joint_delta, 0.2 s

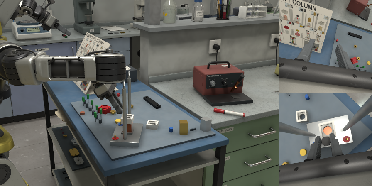R joints 100 59 -108 134 -120 97 122, 387 -281 127, 36 -39 -85, -73 -69 0, 23. L joints 128 72 -100 129 -104 68 52, 459 241 343, 78 -13 -62, -17 -98 0, 54. Torso joints 432. Base. Camera -296 -1194 607, 61 71 -34, 76 -65 0

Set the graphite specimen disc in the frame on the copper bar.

R499507500502501504505496
